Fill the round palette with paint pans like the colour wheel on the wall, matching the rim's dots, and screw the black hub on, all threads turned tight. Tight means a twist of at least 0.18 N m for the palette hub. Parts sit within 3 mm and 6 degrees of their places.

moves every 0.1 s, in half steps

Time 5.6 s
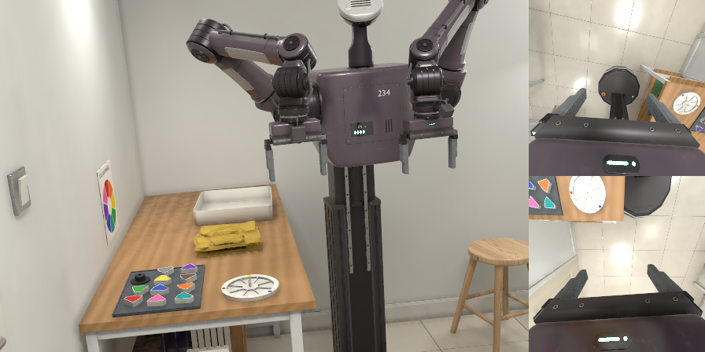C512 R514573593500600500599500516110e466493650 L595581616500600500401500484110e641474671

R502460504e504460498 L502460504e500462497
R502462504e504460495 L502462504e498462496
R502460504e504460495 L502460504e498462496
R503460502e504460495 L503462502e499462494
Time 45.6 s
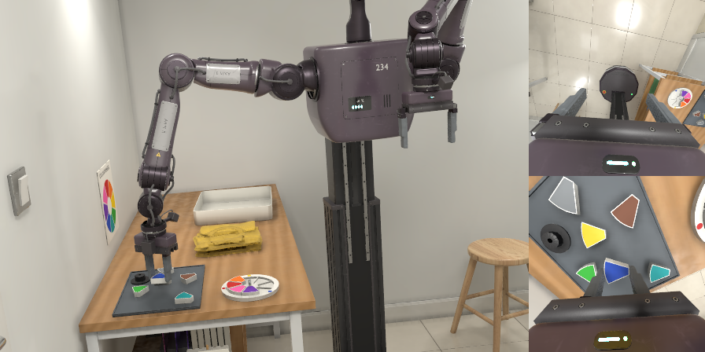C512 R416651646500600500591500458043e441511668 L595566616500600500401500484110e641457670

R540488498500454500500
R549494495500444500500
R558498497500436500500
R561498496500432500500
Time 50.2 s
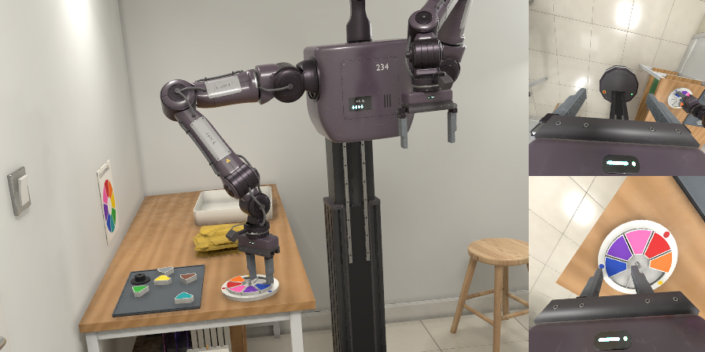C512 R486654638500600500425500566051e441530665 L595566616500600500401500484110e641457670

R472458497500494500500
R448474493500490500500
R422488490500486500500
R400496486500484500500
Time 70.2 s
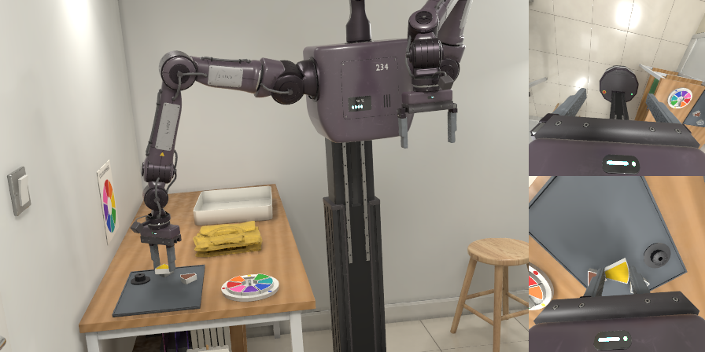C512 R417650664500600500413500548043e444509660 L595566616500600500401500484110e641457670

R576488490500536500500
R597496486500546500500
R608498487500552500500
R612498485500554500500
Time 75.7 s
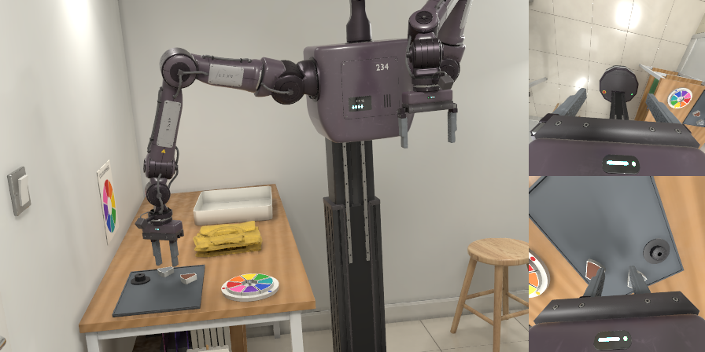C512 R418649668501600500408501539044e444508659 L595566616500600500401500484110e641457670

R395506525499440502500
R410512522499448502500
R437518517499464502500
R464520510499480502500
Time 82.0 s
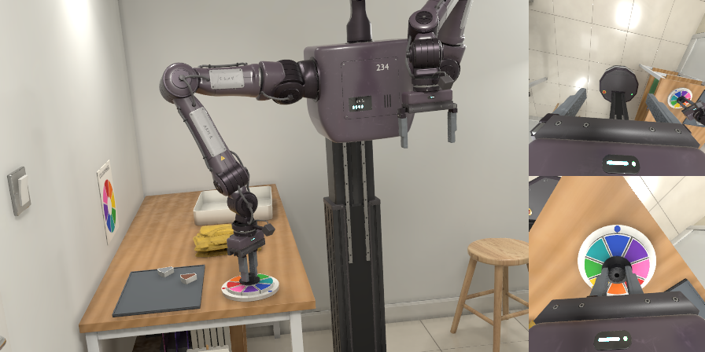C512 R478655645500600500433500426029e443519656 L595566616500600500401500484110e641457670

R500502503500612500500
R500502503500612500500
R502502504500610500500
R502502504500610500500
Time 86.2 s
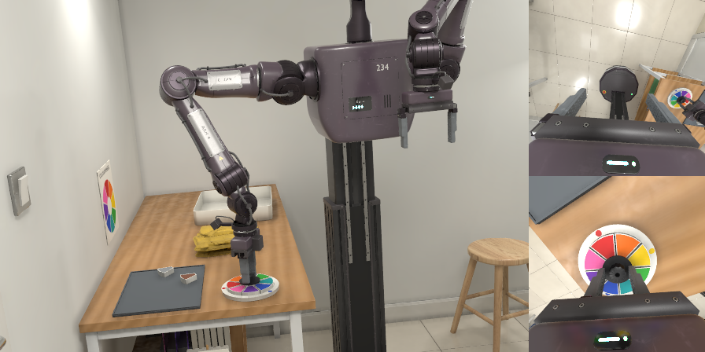C512 R478656644500600500521500598042e442521661 L595566616500600500401500484110e641457670

R502498504500386500500
R500498503500386500500
R502498501500388500500
R502498501500388500500
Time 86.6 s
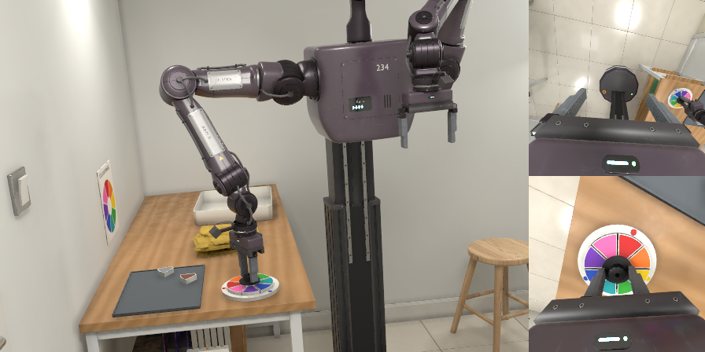C512 R478655645500600500448500585042e442520660 L595566616500600500401500484110e641457670

R500498503500388500500e502496491
R500498503498386499500
R503500502498388499500
R503498500500388500500
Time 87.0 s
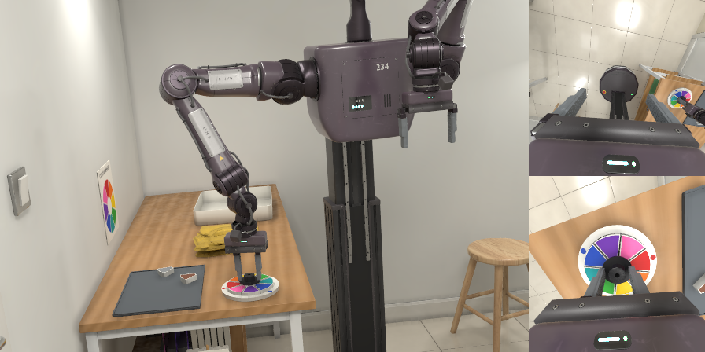C512 R478656645500600500400500504042e442520658 L595566616500600500401500484110e641457669

R500498503500386500500e504498488
R500498503500386500500
R502498504500388500500
R502498501498388499500
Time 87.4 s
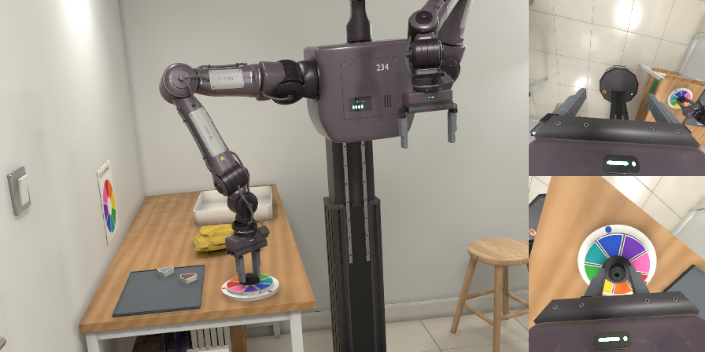C512 R478655645500600501425500434042e443519656 L595566616500600500401500484110e641457670

R502498501498386499500e507494480
R500498503500412500484
R502500501500460500500
hold
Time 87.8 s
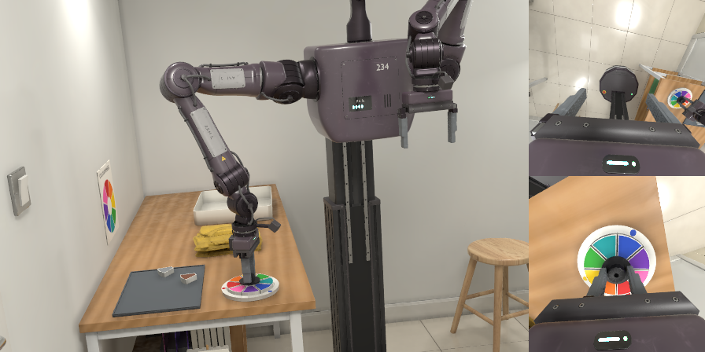C512 R478656645500600501477501403030e444518653 L595566616500600500401500484110e641457669

R500498503
R500498503499500502495
hold
R500498503500526500500
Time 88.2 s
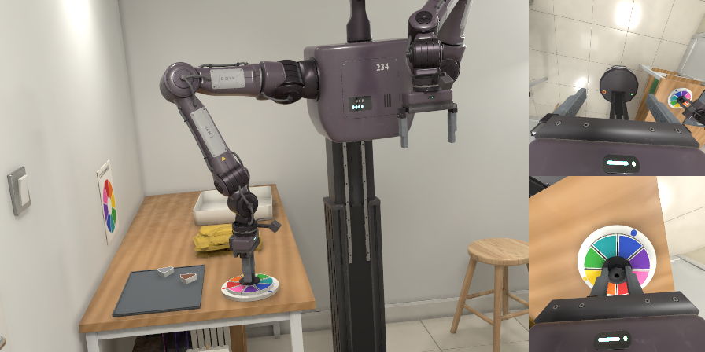C512 R478656645500600500475500403029e444518653 L595566616500600500401500484110e641457670

R500500503500574500500
R500502503500604500500
R500502503500612500500
R500502503500614500500
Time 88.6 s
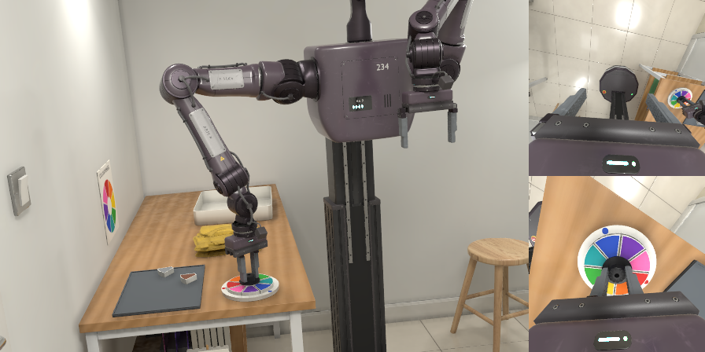C512 R478656645500600500420500440029e443519657 L595566616500600500401500484110e641457669

R500502503500614500500
R502502504500614500500
R502502504500614500500
R502502504500614500500
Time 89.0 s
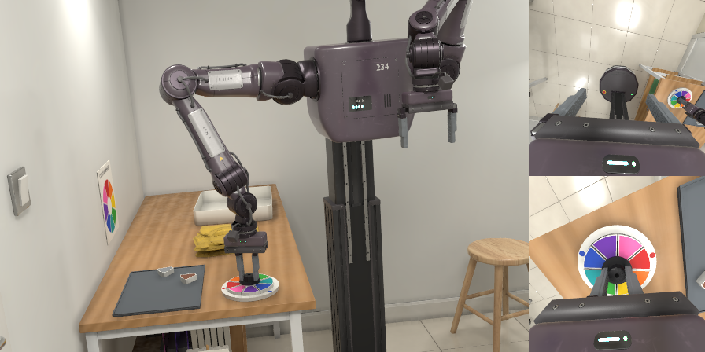C512 R477656644500600500406500533029e442520659 L595566616500600500401500484110e641457669

R502502504500614500500
R502502504500614500500
R503502502500614500500
R503502502500614500500
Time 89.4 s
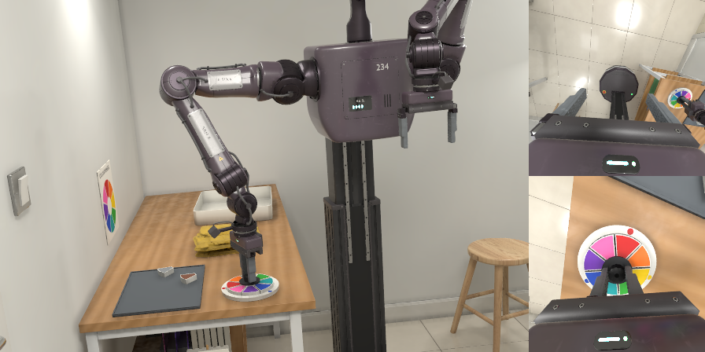C512 R477656645500600500465500593029e442520660 L595566616500600500401500484110e641457669

R503502502500612500500
R503502502500614500500
R503502502500614500500
R503502502500614500500
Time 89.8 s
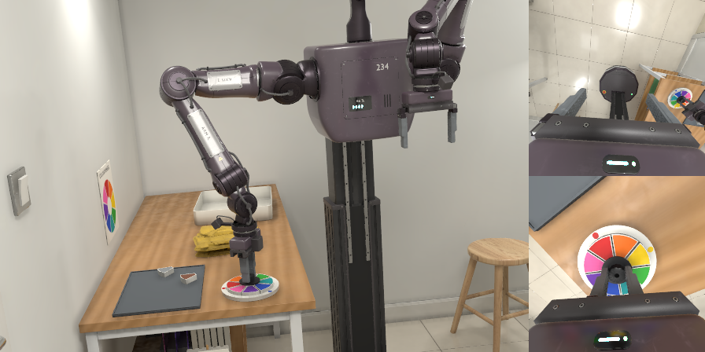C512 R477656645500600500539500592029e441521661 L595566616500600500401500484110e641457669

R504502501500614500500
R504502501500614500500
R503502500500614500500
R503502500498614499500
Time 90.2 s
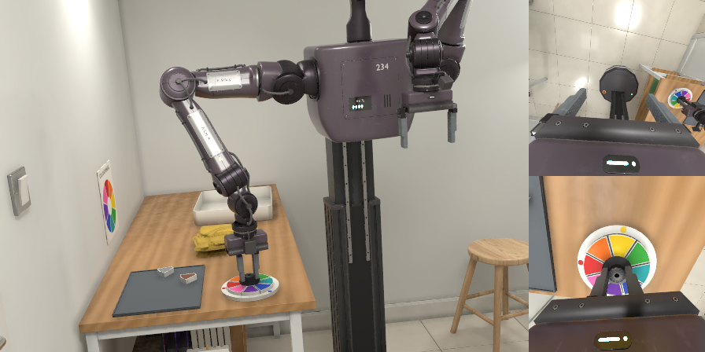C512 R477656645500600500598500519029e441522662 L595566616500600500401500484110e641457669

R503502500498614499500
R503502500500614500500
R502502501500614500500
R502502501498588499500
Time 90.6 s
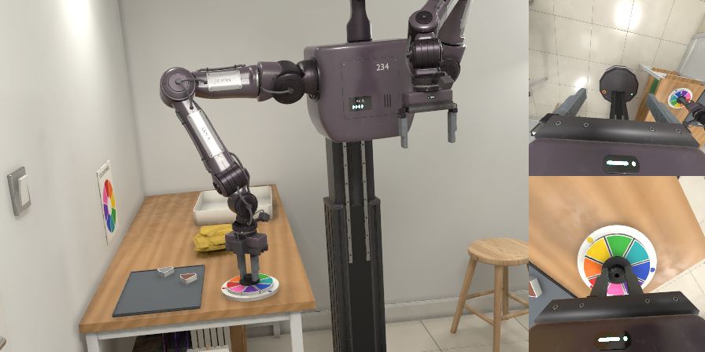C512 R478656645500600500584500446029e441522663 L595566616500600500401500484110e641457669

R500502500500540500500
R500502500500510500500
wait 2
R500502500500500500513
hold
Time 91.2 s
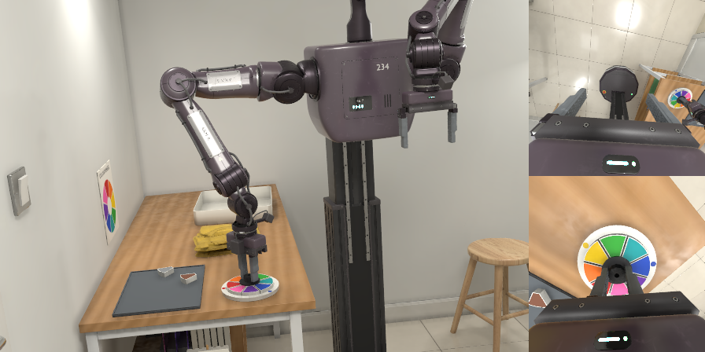C512 R478656645500600501573500431029e441522663 L595566616500600500401500484110e641457669

hold
hold
hold
hold
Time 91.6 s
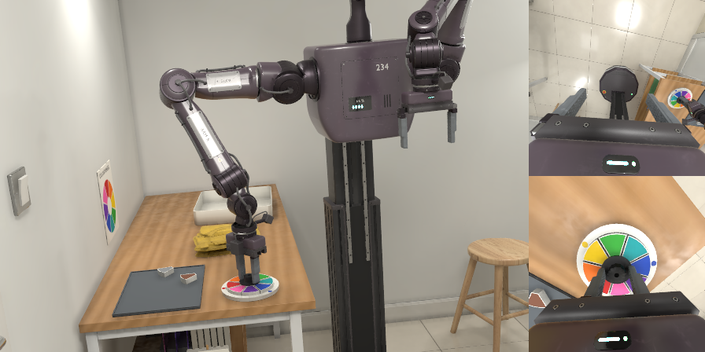C512 R477656644500600501573500431042e441522663 L595566616500600500401500484110e641457669

R503496502499474502500
R503494502499428502500
R500496503500396500500e503492487
R500498503500388500500
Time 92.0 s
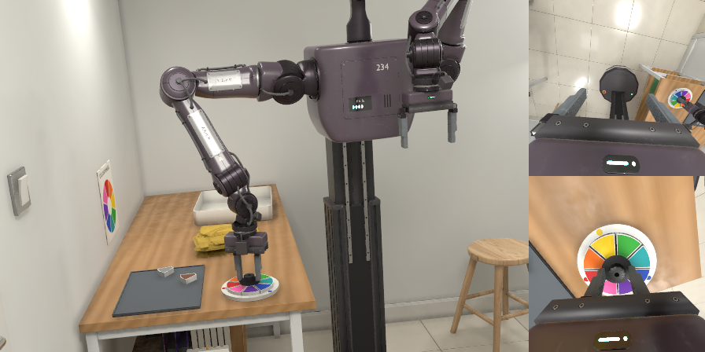C512 R477656645499600500599501483042e441521661 L595566616500600500401500484110e641457670

R502498501500388500500
R503498500498388499500
R500498503500386500500
R500498503500386500500
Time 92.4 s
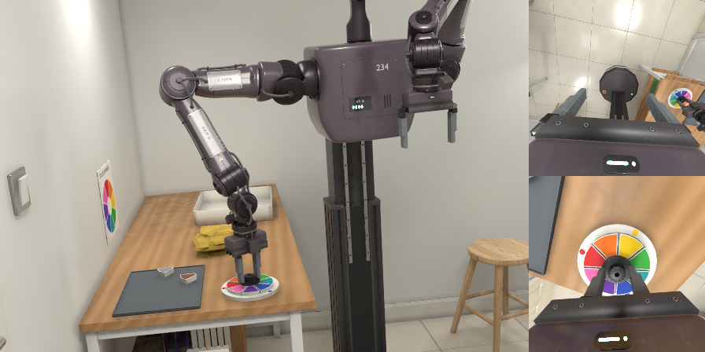C512 R477656645500600500576500565042e442521660 L595566616500600500401500484110e641457670

R502498501500388500500
R502498501500388500500
R500498503500388500500
R500500503500388500500
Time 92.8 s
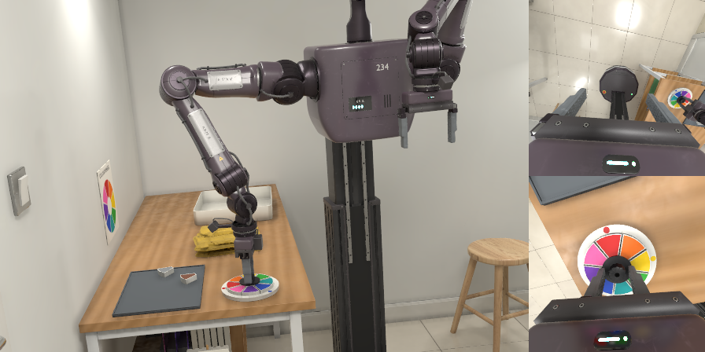C512 R477656645500600500500500600042e442520660 L595566616500600500401500484110e641457670

R502500501500386500500
R503498502498386499500
R502498504498388499500
R500498503499388502500
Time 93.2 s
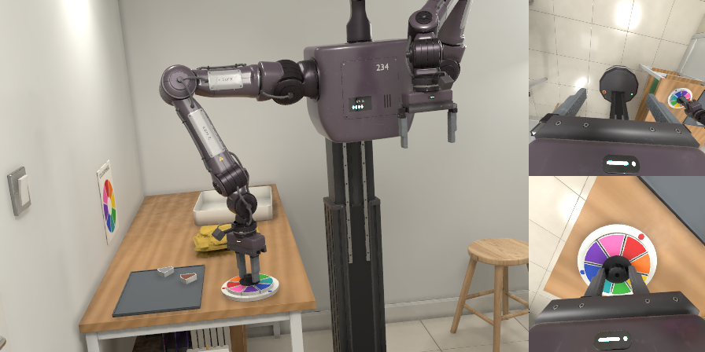C512 R478656645500600500423500564042e442520659 L595566616500600500401500484110e641457670

R500498503499386502500
R502498501500386500500
R502498501500388500500
R502498501500388500500e503498490
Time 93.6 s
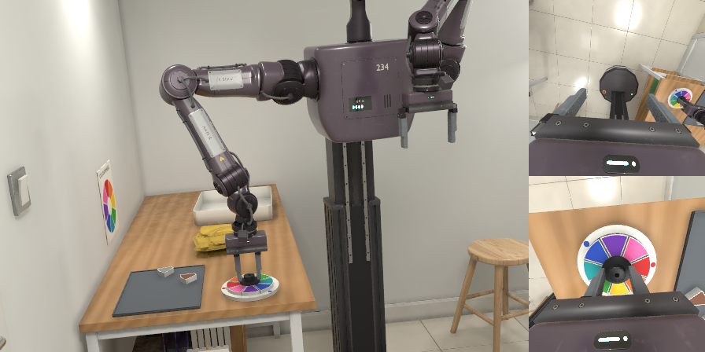C512 R478656645500600500400500493042e442520658 L595566616500600500401500484110e641457670

R500498503500386500500
R500500503500388500500
R502500501498388499500e506494482
R502498501500388500500
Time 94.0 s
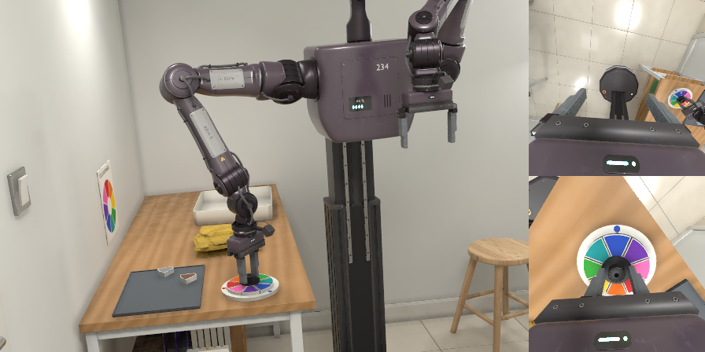C512 R477656645500600500450500413042e444519654 L595566616500600500401500484110e641457669

R500498503500414500484e500500500
R502498501500458500500
R502498501
hold
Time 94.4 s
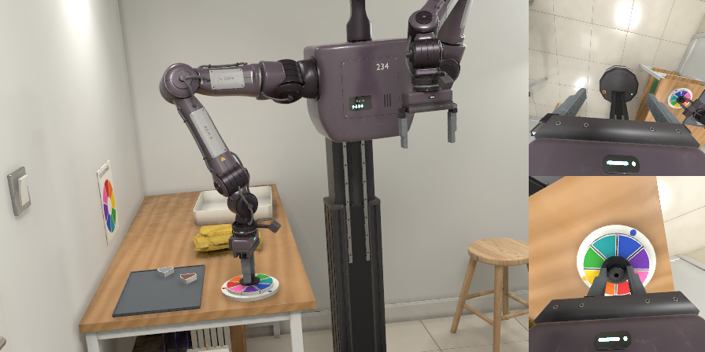C512 R478656644500600500478500403035e443519654 L595566616500600500401500484110e641457669

hold
R502498501500500500495
R502500501500526500500
R502502501500574500500
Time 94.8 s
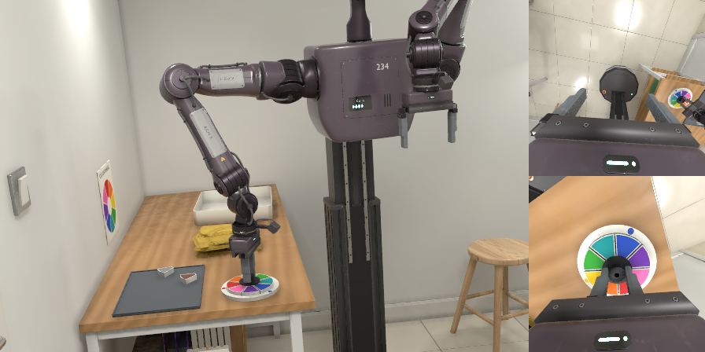C512 R478656645500600500462500407029e443519655 L595566616500600500401500484110e641457669

R502502501500604500500
R502502501500614500500
R502502501500616500500
R502502501500614500500
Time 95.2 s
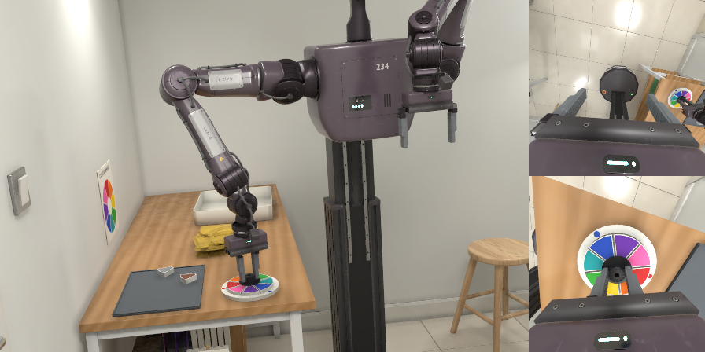C512 R477656645500600500409500458029e442520658 L595566616500600500401500484110e641457669

R502502501500614500500
R502502501500614500500
R502502501500614500500
R502502501500614500500
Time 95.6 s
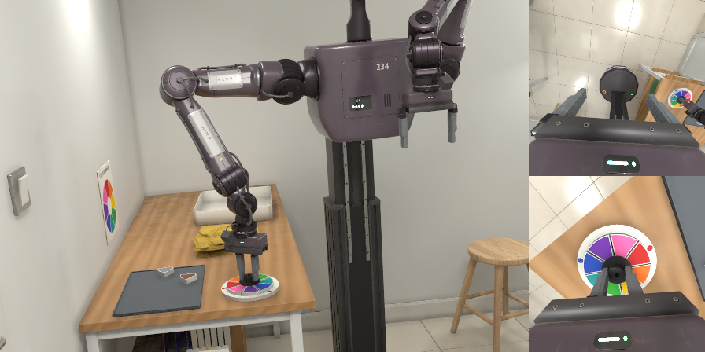C512 R477656645500600500414500552029e442521659 L595566616500600500401500484110e641457669

R502502501500616500500
R502502501500616500500
R502502501500614500500
R502502501500614500500
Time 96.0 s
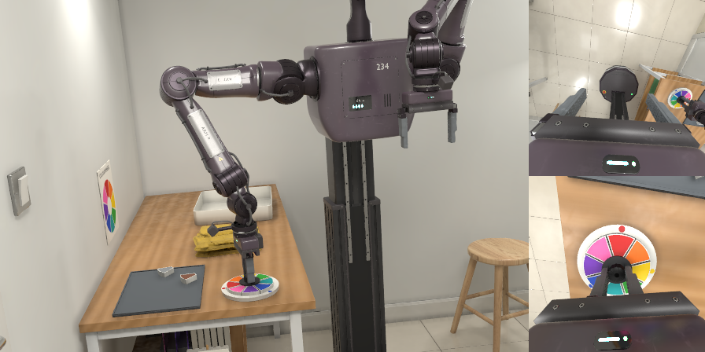C512 R477656645500600500485500599029e441521661 L595566616500600500401500484110e641457669

R502502501500616500500
R502502501500614500500
R502502501500614500500
R502502501500614500500
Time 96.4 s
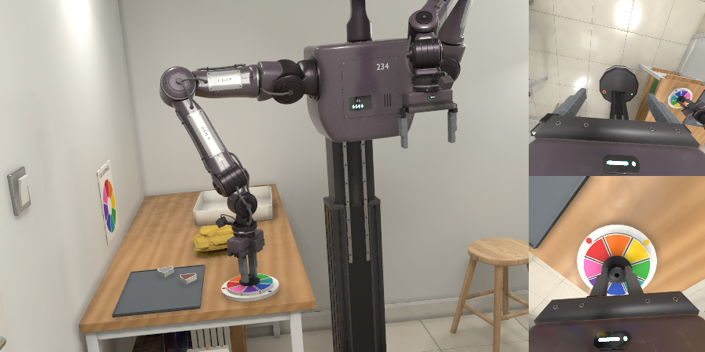C512 R477656645500600500566500575029e441521661 L595566616500600500401500484110e641457669

R502502501500616500500
R502502501500616500500
R502502501500614500500
R502502501500614500500
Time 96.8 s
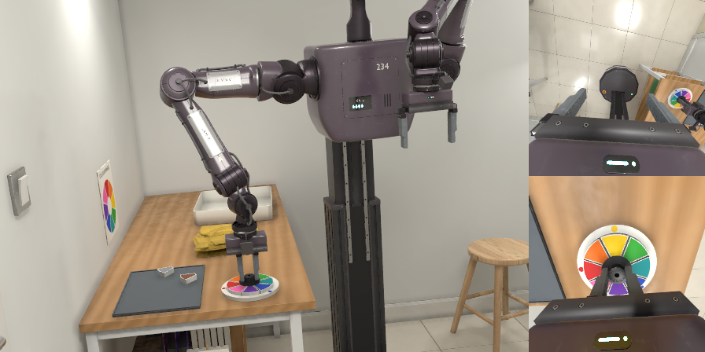C512 R477656645500600500600500498029e441522662 L595566616500600500401500484110e641457669

R502502501500614500500
R502502501500614500500
R502502501500590500500
R502502501500544500500
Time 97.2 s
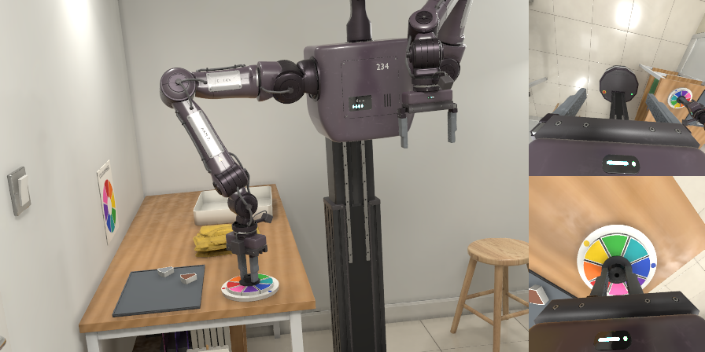C512 R478656645500600500574500433029e441522663 L595566616500600500401500484110e641457669

hold
hold
R502502501500500500513
hold
hold
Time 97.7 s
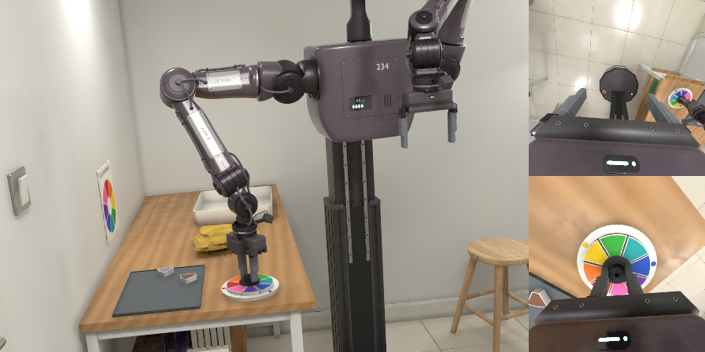C512 R478656645500600500573500432031e441522663 L595566616500600500401500484110e641457669

hold
R500500503500492500500
R500496503500452500500
R502494504500410500500
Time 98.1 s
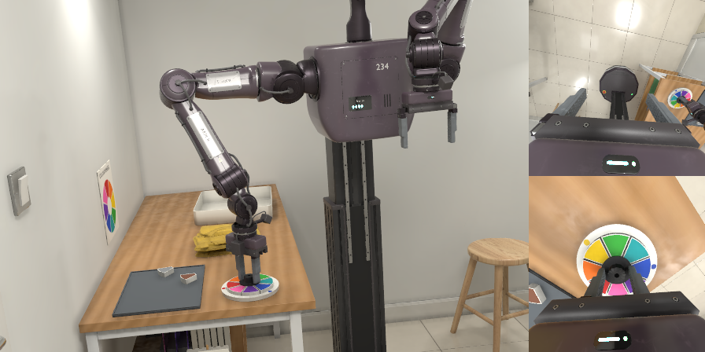C512 R477656645500600500583500444042e441522663 L595566616500600500401500484110e641457669

R502496501500390500500
R502498501500386500500e502500491
R502498501500386500500
R500498503500388500500
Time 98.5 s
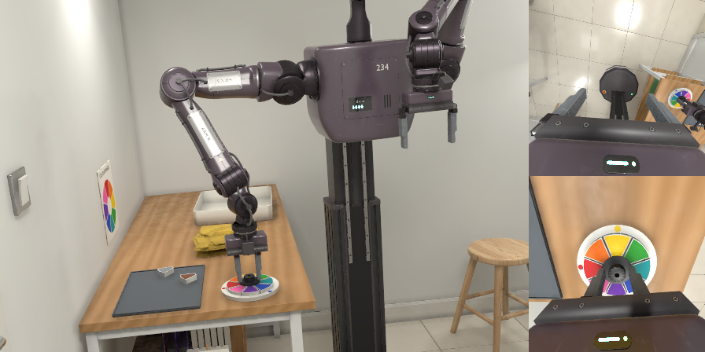C512 R477656645500600500596500527042e441522661 L595566616500600500401500484110e641457670

R502498501498388499500
R503498502498388499500
R500498503500388500500
R500500503499386502500
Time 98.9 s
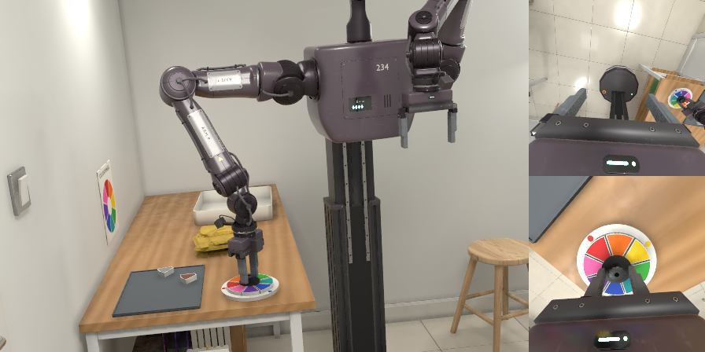C512 R478656645501600500542500591042e441521661 L595566616500600500401500484110e641457670

R500500503499386502500
R503498502500388500500
R502498501500388500500
R502498501500386500500
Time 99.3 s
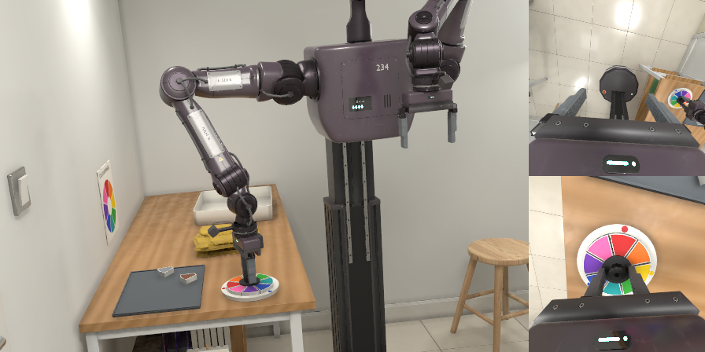C512 R478656645500600500458500591042e442521660 L595566616500600500401500484110e641457670

R502498501500386500500
R500498503500388500500
R500498503500388500500e502496491
R502498501498386499500
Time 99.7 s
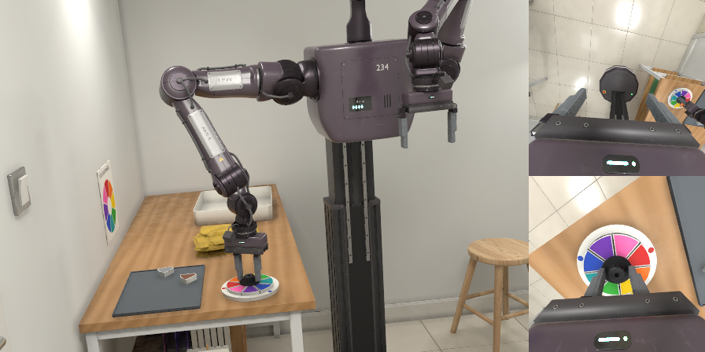C512 R477656644500600501403500526042e442521659 L595566616500600500401500484110e641457670

R502500504498386499500
R502500501500388500500
R502498501499388502500
R500498503500388500500e505496484
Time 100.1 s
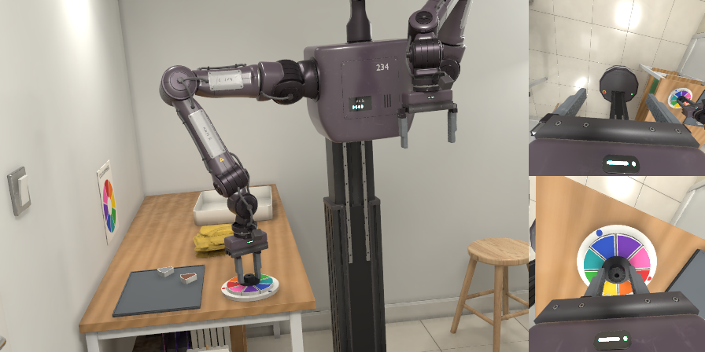C512 R478656645500600500418500443042e442520658 L595566616500600500401500484110e641457670

R500498503500386500500
R500498503500394500484
R502498501498436499500
R502498501500478500500
